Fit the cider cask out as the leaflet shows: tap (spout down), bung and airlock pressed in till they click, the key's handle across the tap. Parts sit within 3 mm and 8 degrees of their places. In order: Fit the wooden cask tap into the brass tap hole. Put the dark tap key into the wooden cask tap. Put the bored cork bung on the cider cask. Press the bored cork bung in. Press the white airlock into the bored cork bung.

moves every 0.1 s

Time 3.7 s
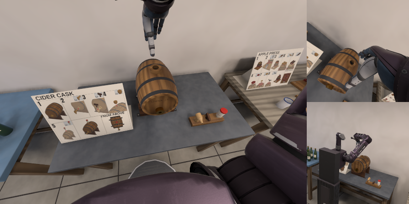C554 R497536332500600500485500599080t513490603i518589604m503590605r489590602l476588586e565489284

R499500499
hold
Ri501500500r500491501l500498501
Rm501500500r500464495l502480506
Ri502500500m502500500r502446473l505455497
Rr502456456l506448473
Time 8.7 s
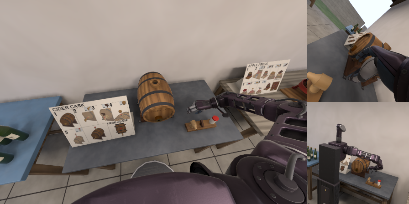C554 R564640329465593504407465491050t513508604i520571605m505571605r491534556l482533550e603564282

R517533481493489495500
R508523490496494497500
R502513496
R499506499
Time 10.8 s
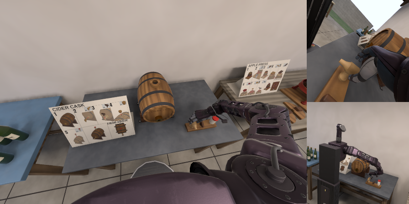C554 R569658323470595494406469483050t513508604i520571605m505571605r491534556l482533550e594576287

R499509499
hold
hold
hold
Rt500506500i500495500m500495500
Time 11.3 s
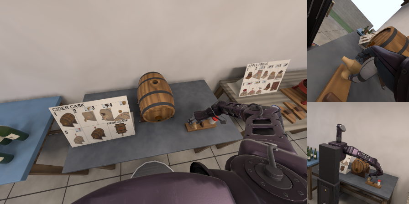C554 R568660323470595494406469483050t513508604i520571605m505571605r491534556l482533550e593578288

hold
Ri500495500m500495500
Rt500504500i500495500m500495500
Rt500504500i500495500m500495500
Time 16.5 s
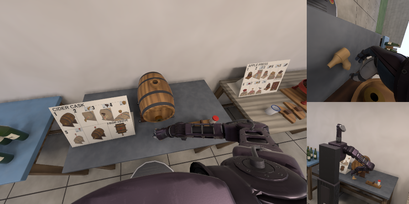C554 R510665310479574564420525445042t512512604i520567606m505567605r492534556l482533550e590591280

hold
hold
hold
R498509500498500498500
R497518500496500497500
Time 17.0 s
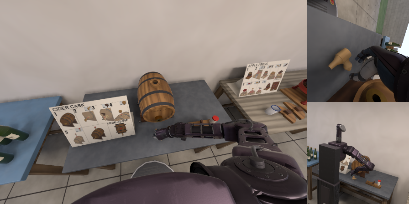C554 R509668310480575563421525444042t512512604i520567606m505567605r492534556l482533550e589592281

R497523500
R498521500
R499516499
R499509499
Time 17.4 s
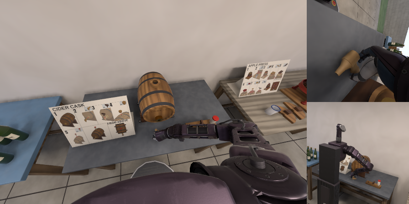C554 R509675309480577561421525444042t512512604i520566606m505567605r492534556l482533550e585595282

R500504500
R500502500
hold
Ri502502500
hold
Rt500506500i501495500m500495500
Rt500505500
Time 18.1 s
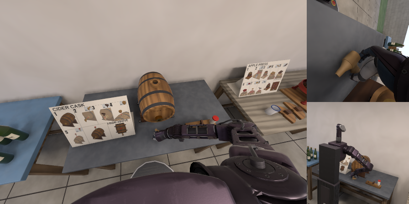C554 R509676309480577561421524444041t512512604i519565605m505567605r492534556l482533550e585595282

Rt500505500m500495500
Rt500504500i501495500m500495500
Rt500504500i501495500m500495500
Rt500504500i500495500m500495500
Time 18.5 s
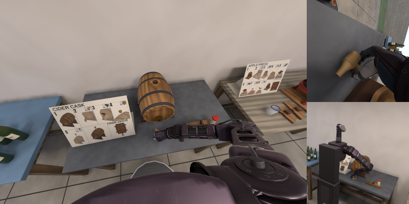C554 R509676309480577561421524444029t512518604i520559605m505560605r492534556l482533550e585595282

Rt500504500i500495500m500495500
Rt500504500i500495500m500495500
R499500500t500505500i500495500m500495500
Rt500499500i500495500m501500500
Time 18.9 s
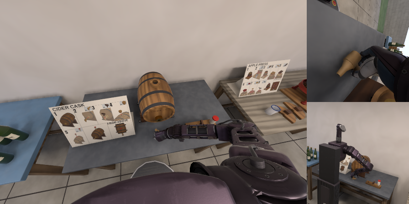C554 R509676309480577561421525444019t512521605i520553606m505554606r492534556l482533550e585595282

Rt500504499i500498499m500498499
Rt501511497i499496498m500495498r500500498l500500499
Rt502519494i499494497m499492496l501500498
Rt502520494i499492497m500492496r500500497
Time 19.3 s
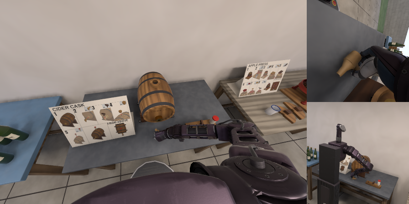C554 R509676309480577561421525444018t512522604i520552605m505554605r492534554l482533549e585595282

R499493499m500491496l501500498
R499482499t502518495r500500498l501500498
R500473492499502504500r500500498
R501470479497505512500t501517495m499490496r500500498l500500498
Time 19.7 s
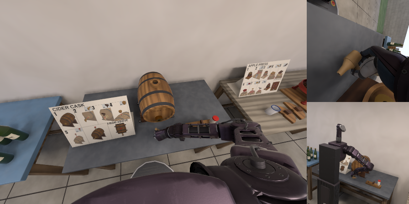C554 R509670309480577561420523444017t513523604i521552605m506554605r492533552l483533547e588593281

R503474464495508521500
R504481452494511529500i498491497r500500498l500500498
R504486446493512533500
R505489443492512534500
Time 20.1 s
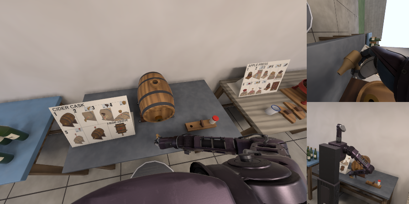C554 R510662292462571559411490455017t513523604i520552605m505554605r492533550l483533545e598593263

R504490447493512531500r500501498l500501499e509503455
R504492456494510527500e504504467
R502494469496508520500e500504479
R501497480498505513500
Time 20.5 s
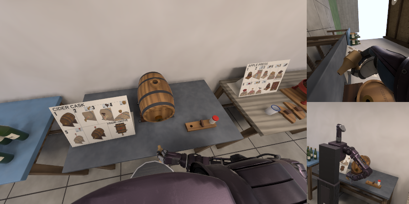C554 R511658275446559559417454469017t513523604i520552605m505553605r492534548l482534544e601594250

R500499490499503506500r499501499l500501499
R499500496
hold
hold
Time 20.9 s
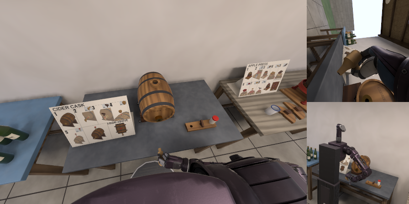C554 R511657272444557560418450472017t513523604i520552605m505553605r491535547l482535543e600595248

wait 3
R499501501
hold
R499501501
hold
hold
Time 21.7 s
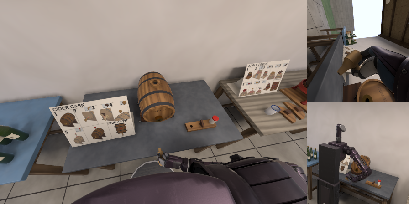C554 R511658272444557560418450472017t513523604i520552605m505554605r491535547l482535543e600595248

hold
B499497504
B496487514
B492474528
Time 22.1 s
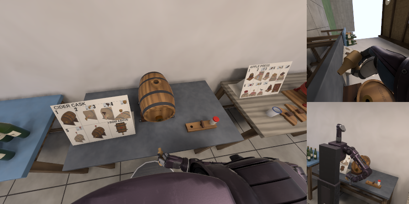C554 R512658272444557560418450472017t513523604i520552605m505554605r491535547l482535543e601595247

R502500500 B489461541
B487453551
B486448556
B486449555
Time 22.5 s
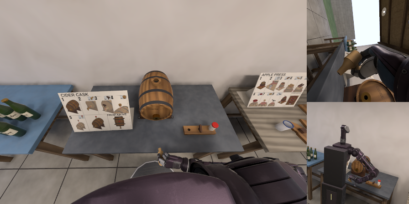C554 R511658272444557560418450472017t513523604i520552605m505554605r491535547l482535543e597595247

B487454550
B489463541
B492474528
B497488512
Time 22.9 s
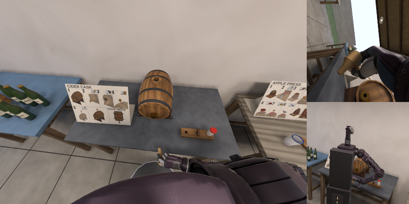C554 R510658272444557560418449472017t513523604i520552605m505554605r491535547l482535543e598595247

Rt500517494r500501500
hold
hold
hold
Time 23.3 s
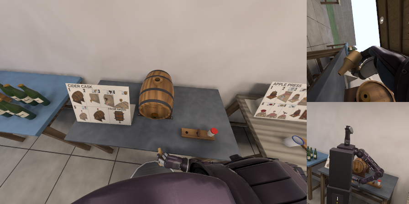C554 R511658272444557560418450472017t512523604i520552605m505554605r491536547l482535543e600595248

hold
hold
hold
R496498511499502506500
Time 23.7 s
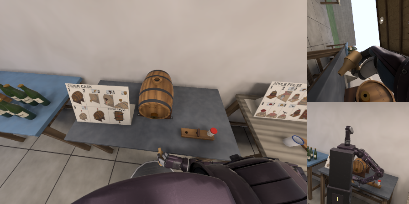C554 R511658272444557560419449472017t512523604i520552605m505554605r491536547l482535543e600595248

R494496522497504512500
R493495531496506517500
R492494534496507518500
R491494535496508519500
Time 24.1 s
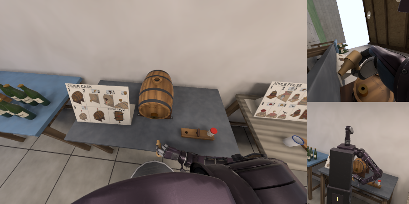C554 R509656283438548562428433480017t512523604i520552605m505554605r491536547l482535543e596600251

R491493535496508519500
R491494535496507519500
R491494535496507519500
R491494535495507520500
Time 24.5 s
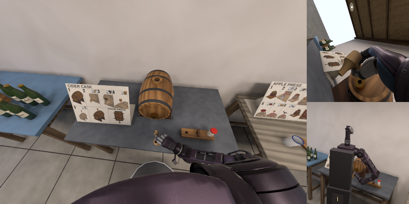C554 R505652298433533567450414492017t512523604i520552605m505554605r491536547l482535543e588607255

R491494534495508519500
R491494533496507518500
R491494530496507517500
R494496522497505512500
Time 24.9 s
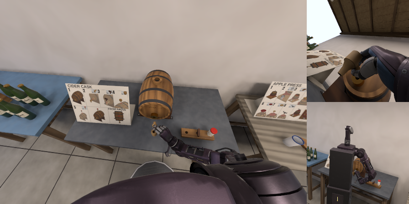C554 R502650311432520571472404501017t512523604i520552605m505554605r491536547l482535543e577613258

R496498513498504508500e488505506
R498499506
hold
R499500501
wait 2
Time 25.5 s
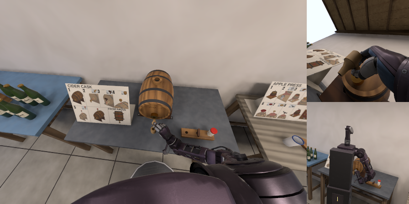C554 R501649314433518572477403502017t512523604i520552605m505554605r491536547l482535543e574615260

hold
R498500501501500500500
R498500503502501501500
R498500504502501502500
R498500504502501502500
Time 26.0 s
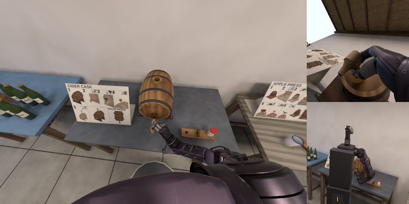C554 R501649315434515573478402501017t512523604i520552605m505554605r491536547l482535543e572615260

R497500504502501501500t502517495e493504496
R498500505502501501500e493505495
R499500506e494503498
R500500508e496501503
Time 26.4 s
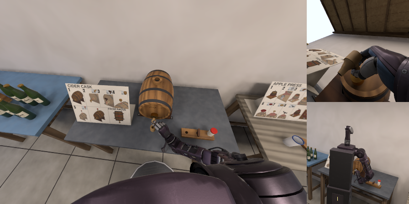C554 R501649317434512574480402499017t512523604i520552605m505554605r491536547l482535543e570617260

R500500510e497500506
R500500511500501500500e497500507
R500500511
R500500508
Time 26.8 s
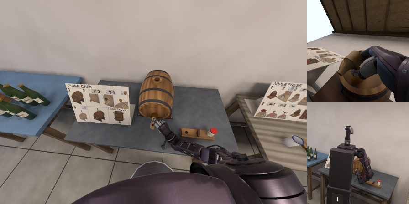C554 R501649321435512575480402499017t512523604i520552605m505554605r491536547l482535543e568617262

R500500505
hold
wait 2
R499500501t503526491i498487496m499485493
R499500503t504532486i497484494m499482491
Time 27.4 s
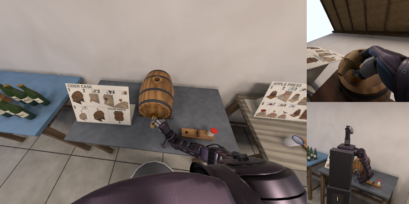C554 R501649322435512575480402499017t512523604i520552605m505554605r491536547l482535543e568617263

R500500506t504533485m499482490
R500500509i497483493m499481490
R500500512
R500500514
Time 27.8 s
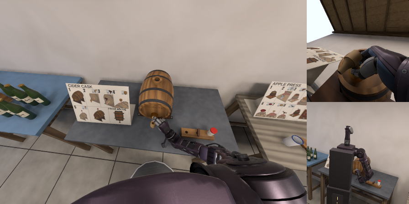C554 R501649324434512574480402498016t513524604i519552605m503554605r491536547l482535543e567617265

R501501514
R501500515t504533484m502483492
hold
hold
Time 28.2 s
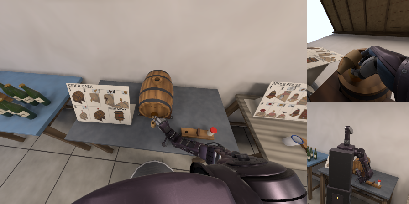C554 R502649325434512574480402498016t515524604i519551605m502554605r491536547l482535543e567617266

hold
hold
R499500512
R499500510
R498500507
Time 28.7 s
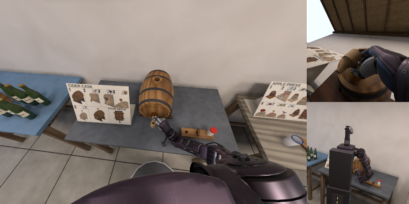C554 R502649325434512574480402498016t516524604i519552605m502554605r491536547l482535543e567617266

R498500503
R498500498
R497500496
hold
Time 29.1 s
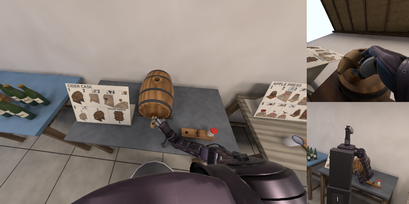C554 R502649323435512575480402498016t514524604i519552605m501554605r491536547l482535543e568617263

hold
hold
Rt502518494i500491497m502490496
R498500498t501500500i501500500m500499500
Rt500498500i500502500m500502500
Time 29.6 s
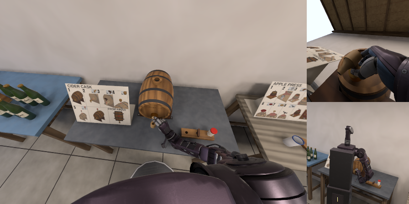C554 R501649322435512575480402499019t514523604i519553606m502555606r491536547l482535543e567617263

R498500498t500496500i499504500m499504500
Rt500492500i500511500m500510500r500500501l500500501
Rt499492500m502509500r500499504l501498502
Rt499495501m503505500r500499503l500499504
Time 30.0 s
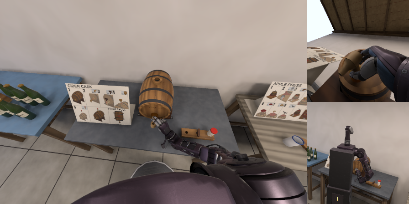C554 R501649322435512575480402499036t513515604i519563606m502564606r492535549l482534544e568617262

Rt499499500i501502499r500499505l500499503
Rm502499499r500499504
Rm501499500r500499504l500500501
Rm501500500l500500501
Rl500500501
R500500499r500500501l500500501
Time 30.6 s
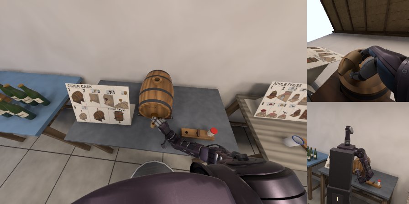C554 R501649322435512575480402499036t513515604i520564605m505564605r492534555l482533547e568617262

Rl500500501
R500500499l500500501
R501499498l501499502
R503499496
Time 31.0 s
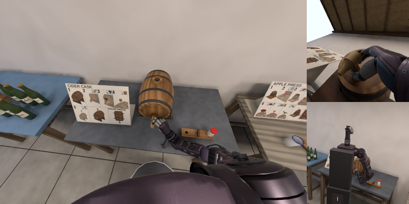C554 R502649322435512575480402499036t513515604i520564605m505564605r492534555l482533549e568617262

R504499495l501500501
R507498491
R513497485500499499500e515496486
R524498484495498494500e532487482
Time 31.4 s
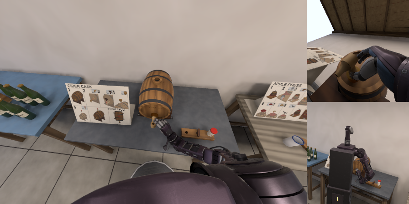C554 R505648318435513575480402499036t513515604i520564605m505564605r492534556l482533550e572616259

R537498488489497485500
R546499493483495476500
R551499496479494471500
R552499497478493470500
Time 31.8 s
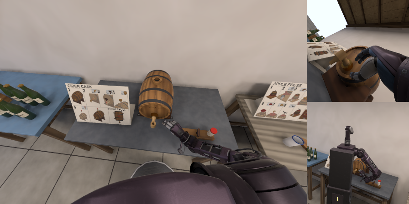C554 R522649315439545565453413516036t513515604i520564605m505564605r492534556l482533550e594601255

R552499497478493470500
R551500498478493470500
R551501498477493469500
R547501498479493472500
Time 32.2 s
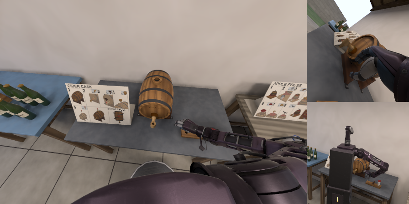C554 R543650313461583540421447531036t513515604i520564605m505564605r492534556l482533550e609576259

R539501499483495476500
R532501499486496480500
R529501499487497482500
R528501499487497483500
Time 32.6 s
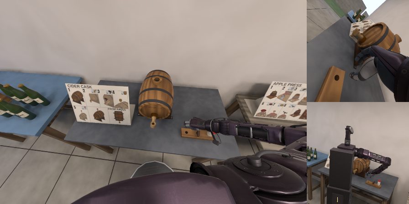C554 R558651311485597520408479534036t513515604i520564605m505564605r492534556l482533550e611562264

R528501500487497483500
R528502499487496483500
R528505499487496482500
R527510499487497482500
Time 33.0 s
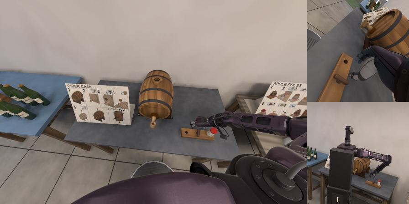C554 R570653310507600503405506531036t513515604i520564605m505564605r492534556l482533550e611558267

R521513500490498486500
R512512500494499492500
R503509500498499497500
R499505499
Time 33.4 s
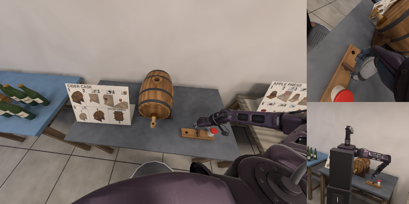C554 R576657310520598494406521528036t513515604i520564605m505564605r492534556l482533550e609559271

hold
hold
hold
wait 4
R498508498
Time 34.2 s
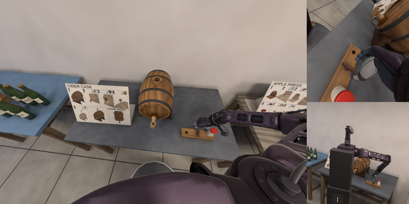C554 R576658310520598494406521527036t513515604i520564605m505564605r492534556l482533550e609559271

R497517497
R498521498
R498520500
R499515500
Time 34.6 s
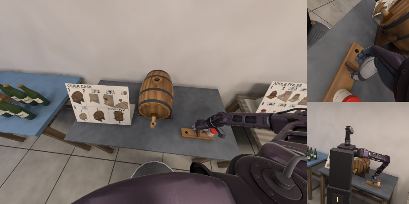C554 R576665309520598494406521527036t513515604i520564605m505564605r492534556l482533550e607563275

R499509499
R499503499
hold
hold
Rt500504500i500496500m500495500
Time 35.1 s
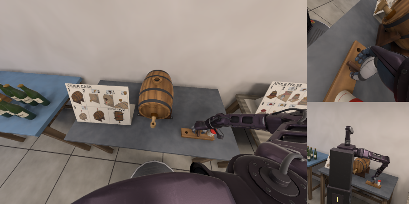C554 R576668309520598494406521527036t513515604i520564605m505564605r492534556l482533550e606565275

hold
Rt500504500i500496500m500495500
Rt500504500i500496500m500495500
Rm500495500
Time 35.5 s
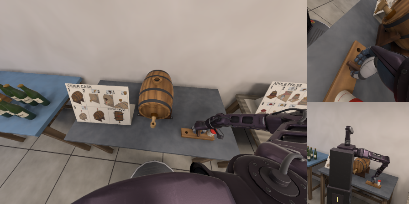C554 R576668309520598494406521527026t513519604i520559605m505558605r492534556l482533550e606565275

R499500500t500503500i500496500m500495500
Rt500503500i500496500m500495500
Rt500504500m500495500
Rt500504500i500496500m500495500
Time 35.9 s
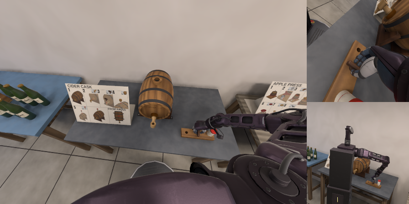C554 R576668309520598494406521527017t513523604i520555605m505552605r492534556l482533550e606565276

Rt500504500i500496500m500495500
Rt500504500m500495499
Rt499499500i500496500m500499499
Ri500496500
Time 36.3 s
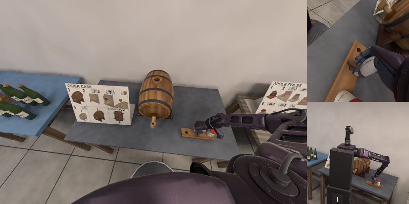C554 R576668309520598494406521527012t513525605i520551605m505548606r492534556l482533550e606565276

hold
Ri500495500
Rt501505499i499499500m500499500
Rt501512497i499497498m500496498r500500498l500500499
